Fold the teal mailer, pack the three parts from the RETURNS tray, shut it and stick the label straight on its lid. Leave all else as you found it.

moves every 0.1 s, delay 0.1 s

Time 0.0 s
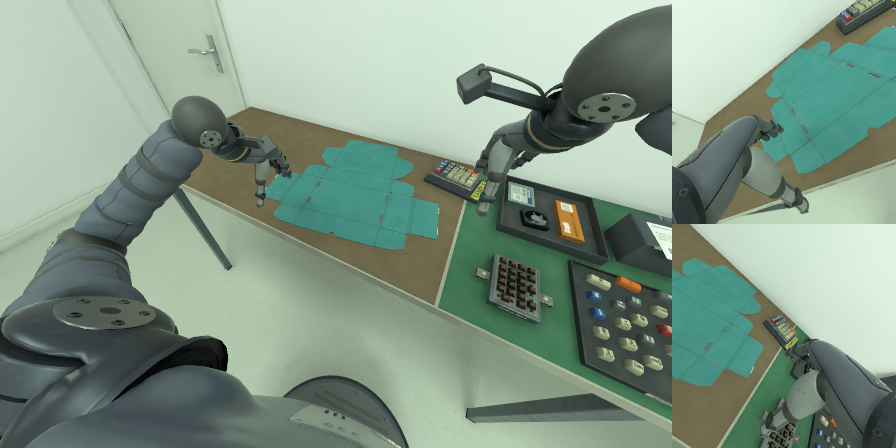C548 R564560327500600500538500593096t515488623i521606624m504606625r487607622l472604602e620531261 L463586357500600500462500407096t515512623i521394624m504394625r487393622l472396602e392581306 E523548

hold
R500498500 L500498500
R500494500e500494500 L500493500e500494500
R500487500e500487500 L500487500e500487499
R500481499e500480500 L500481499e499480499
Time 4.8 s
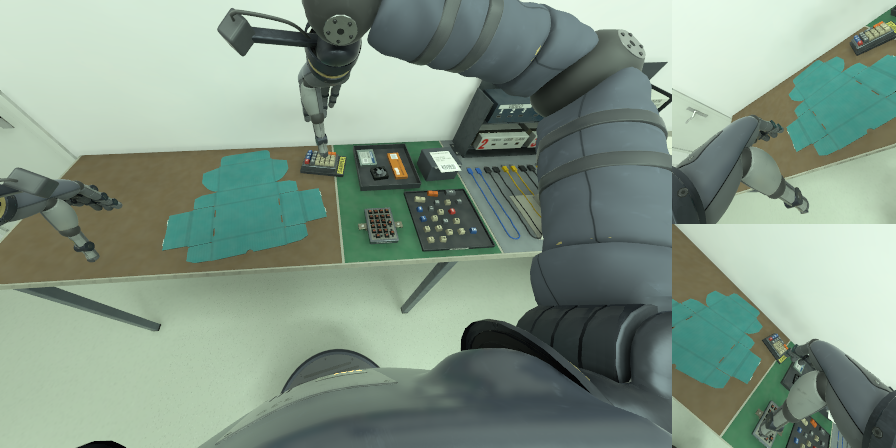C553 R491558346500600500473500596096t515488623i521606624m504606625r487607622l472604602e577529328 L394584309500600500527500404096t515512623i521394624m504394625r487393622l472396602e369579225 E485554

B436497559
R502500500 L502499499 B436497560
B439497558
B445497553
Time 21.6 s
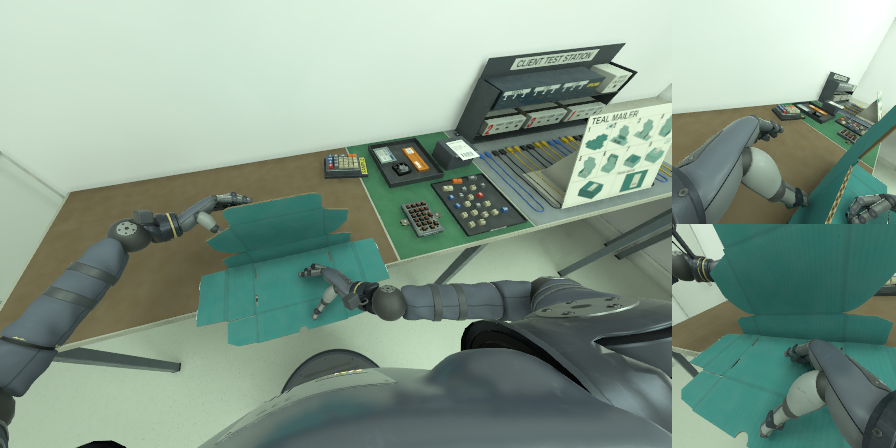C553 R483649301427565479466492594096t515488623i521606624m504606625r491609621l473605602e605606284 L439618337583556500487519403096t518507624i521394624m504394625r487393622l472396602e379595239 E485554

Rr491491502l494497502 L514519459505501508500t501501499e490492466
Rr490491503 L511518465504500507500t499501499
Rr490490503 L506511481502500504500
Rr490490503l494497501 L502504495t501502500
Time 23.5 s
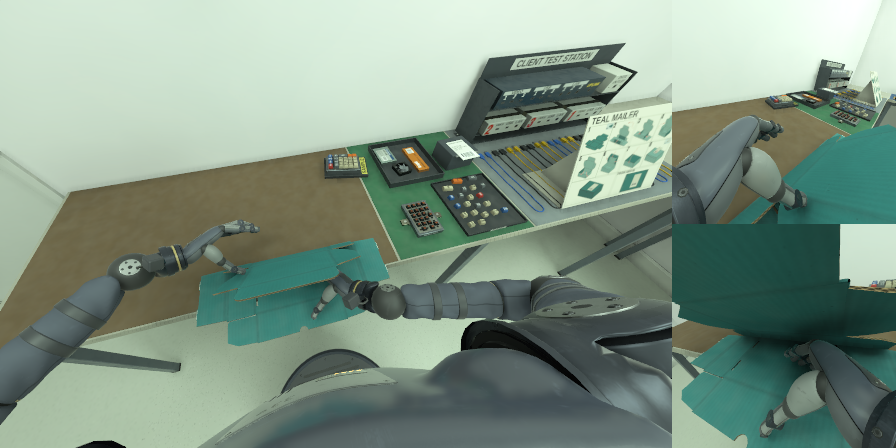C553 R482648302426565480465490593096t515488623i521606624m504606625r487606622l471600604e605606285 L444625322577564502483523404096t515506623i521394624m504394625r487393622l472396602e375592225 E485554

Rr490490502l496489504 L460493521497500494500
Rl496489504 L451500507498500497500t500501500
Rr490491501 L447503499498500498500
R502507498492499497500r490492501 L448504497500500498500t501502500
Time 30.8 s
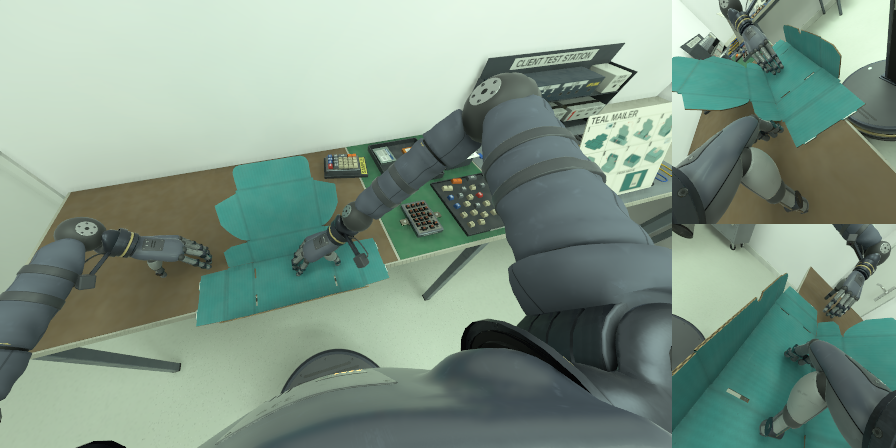C553 R487651322497600501403497475096t515489622i521606624m504607625r487607622l472604603e560542335 L395645319499600499404499474096t515512623i521394624m504394625r487393622l472396602e378594240 E485554

Rm498503501 L529508528
L533506499
L530505472
L523503457
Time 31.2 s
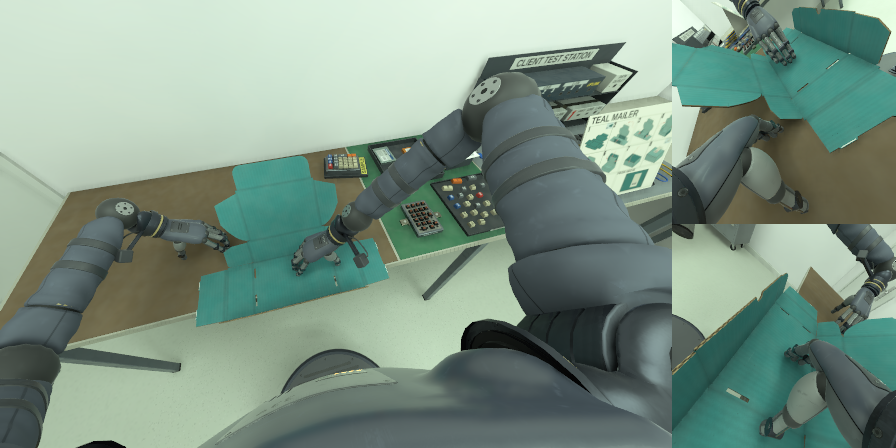C553 R487651322497600500403497475096t516489622i521606624m504607625r487607622l472604603e560542334 L404648330496600499403496475096t515512623i521394624m504394625r487393622l472396602e384597250 E485554

L522502452
Rm498502502 L526501454
L533501463
Rt502503501 L543501481499501499500
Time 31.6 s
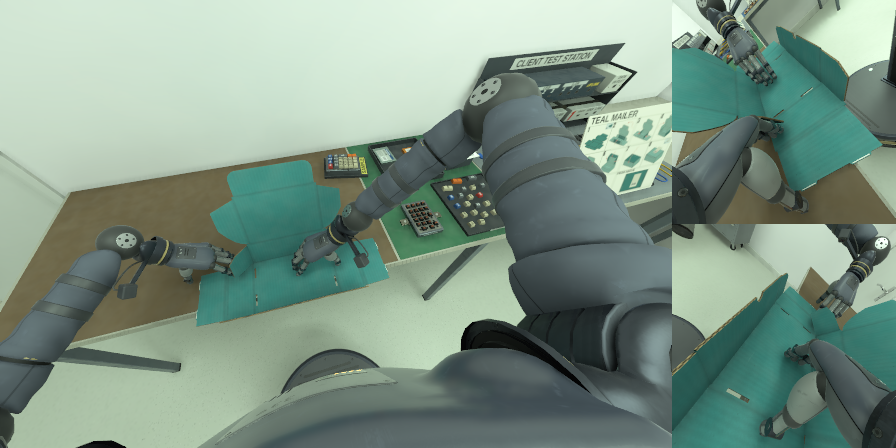C553 R487651322497600500403497475096t515489622i521606624m504607625r487607622l472604603e561542335 L415648311496600500404496474096t515512623i521394624m504394625r487393622l472396602e379598232 E485554

L548502501
L547501521
L531501522
Rm499503501 L499501501
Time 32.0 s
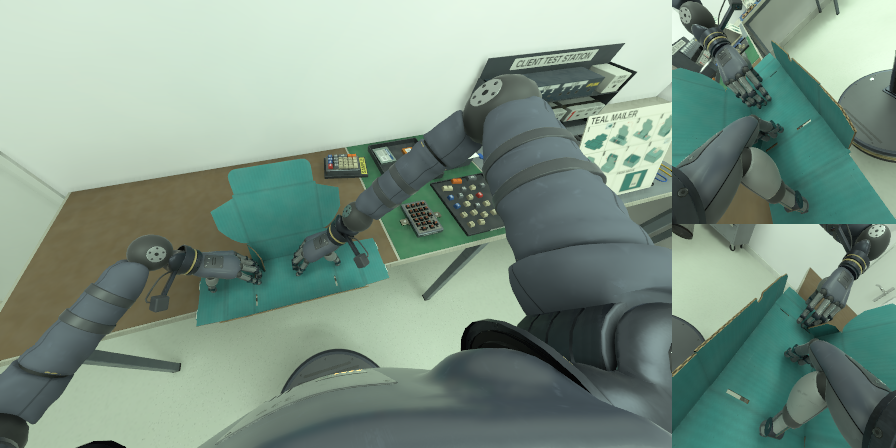C553 R487651322496600500403497475096t515489622i521606624m504606626r487607622l472604603e561542335 L434648309496600499403496475096t515512623i521394624m504394625r487393622l472396603e383603234 E485554

L469502480
Rm498503500 L454501475
L451501480
L451501484
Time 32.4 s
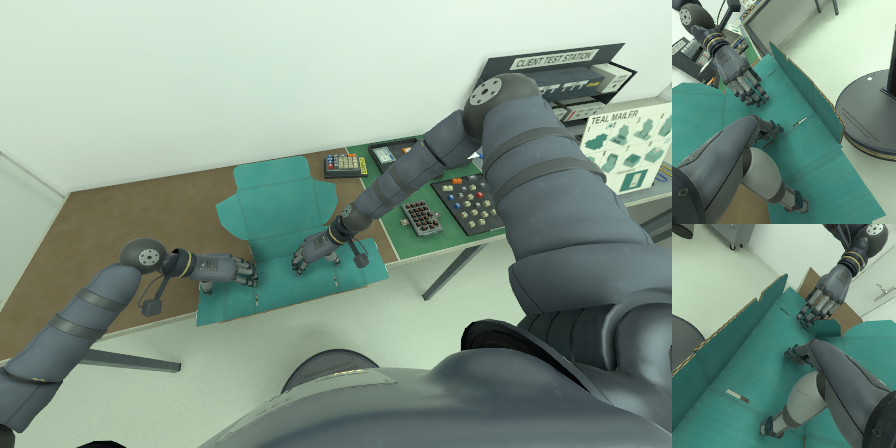C553 R487651322497600501403497475096t515489622i521606624m504606626r487607622l472604603e561542335 L427648304497600499403497475096t515512623i521394624m504394625r487393622l472396602e380599228 E485554

L459500483501499497500
Rm499503501 L476496477503498490500
L495492473504498485500e491477466
Rm499503501 L510491475505498482500e494480469
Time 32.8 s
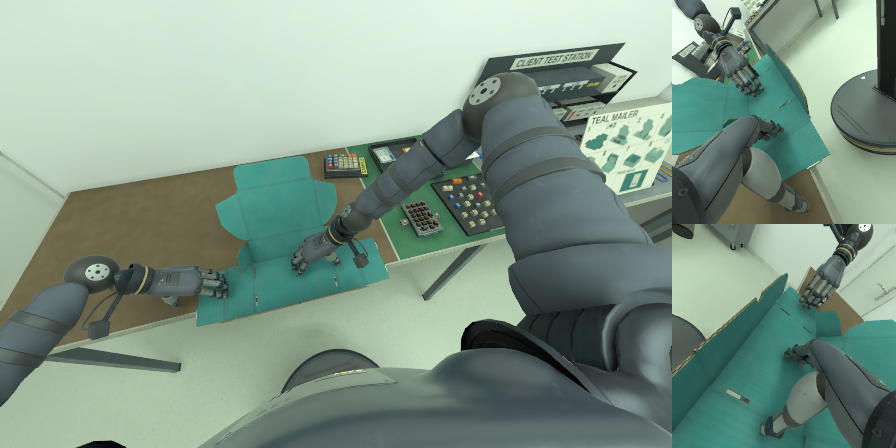C553 R487651322497600500403497475096t515489622i521606624m504606625r487607622l472604603e560542334 L412647295503600502404504473096t515512623i521394624m504394625r487393622l472396602e374589215 E485554

L518491477505498481500
L521491478505497481500
L522491478505497482500
L523492478505498482500
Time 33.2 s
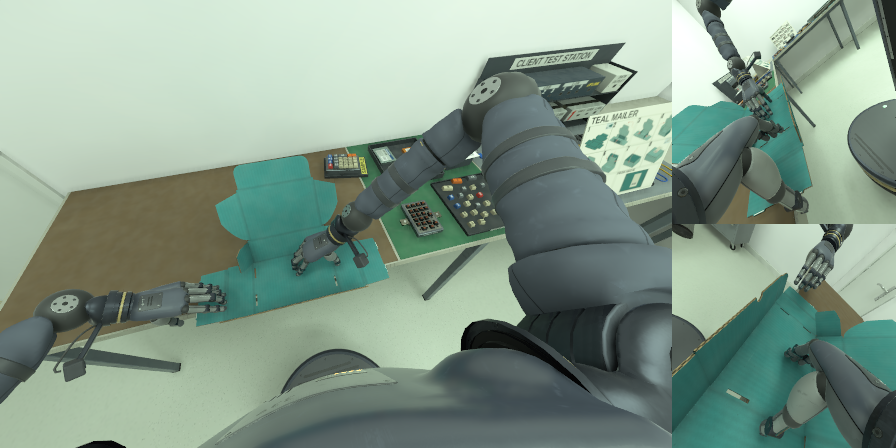C553 R487651322497600500403497475096t516489622i521606624m504606625r487607622l472604603e560542335 L419642285529595511409531472096t515512623i521394624m504394625r487393622l472396602e372582202 E485554

L526493483505498481500
L532495493505498481500
L537497504505499482500
L537499516505500484500
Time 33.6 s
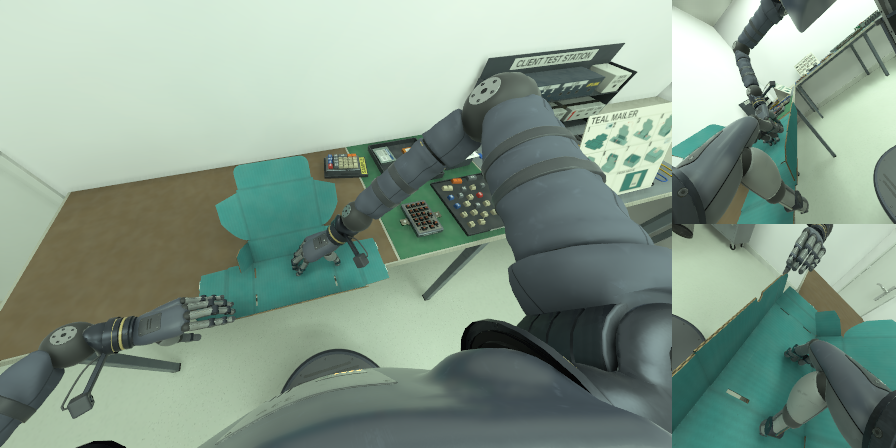C553 R487651322497600500403497475096t515489622i521606624m504606625r487607622l472604603e560542335 L432638278552583520422556472096t515512623i521394624m504394625r487393622l472396602e378586193 E485554

L528500527504501487500e519537519
L511500540e511529532
Rm499503502 L502500547500500498500e506523539
L508501548e508521541
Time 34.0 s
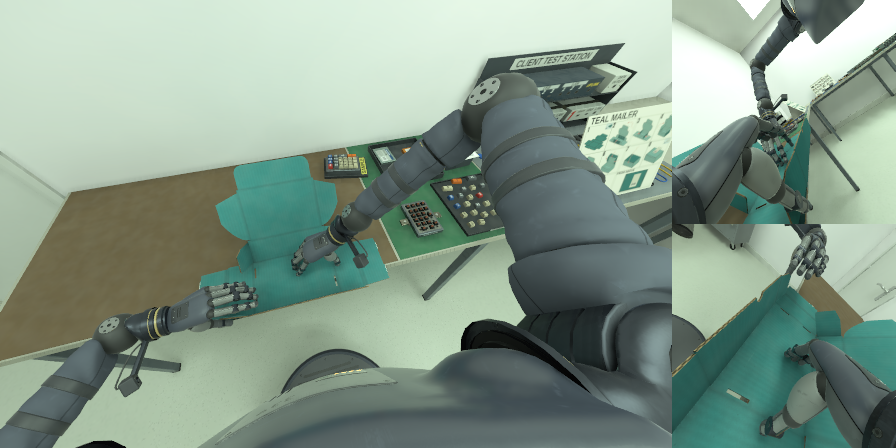C553 R487651322497600500403498475096t515489622i521606624m504607625r487607622l472604603e560542335 L444637288566571524433571477096t515512623i521394624m504394625r487393622l472396602e385601200 E485554

L521501542e511520537
L535501531e513518528
L544501516e514515517
L546500500e513511504
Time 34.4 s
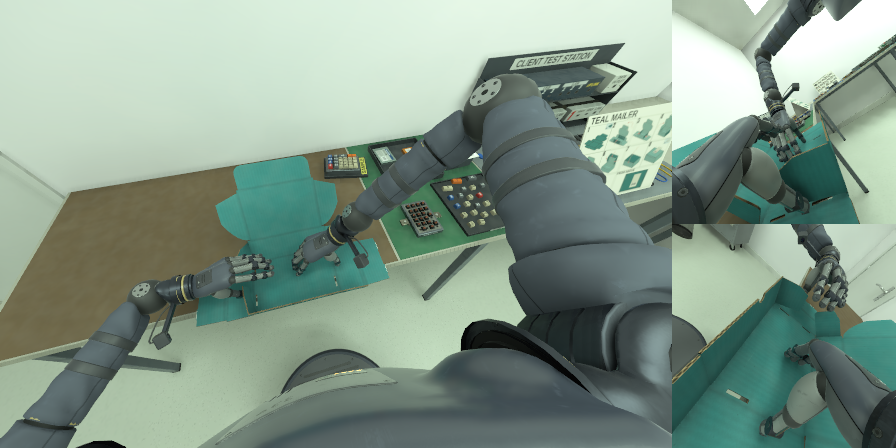C553 R487651322497600500403497475096t516489622i521606624m504606626r487607622l472604603e561542334 L452637305566571523433570476096t516513622i521394624m504394625r487393622l472396602e389610215 E485554

L539500491t499498500e510508496
L521501493e505505495
Lt500498500e501502498
Rm499503500 Lt501498501
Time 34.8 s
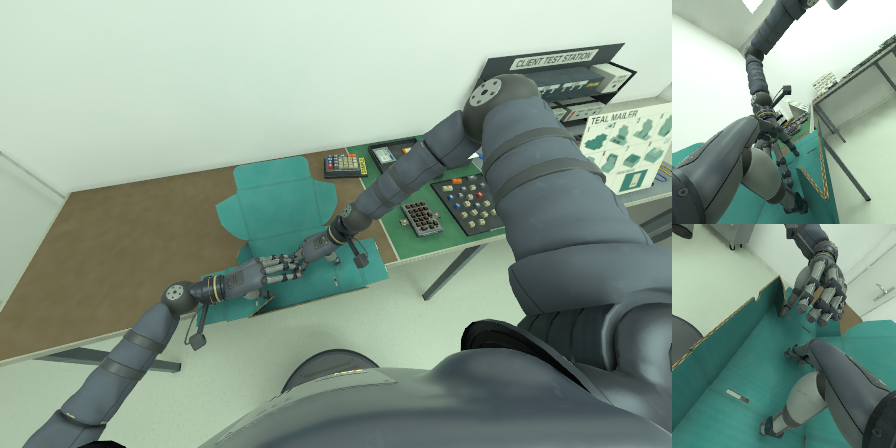C553 R487651322497600500403497476096t516489622i521606624m504606626r487607622l472604603e560542335 L468637304566571524433570476096t514512622i521394624m504394625r487393622l472396602e393613216 E485554

Lt501497501
Rt502503500 Lt502497501
L499501501
Rt503503500
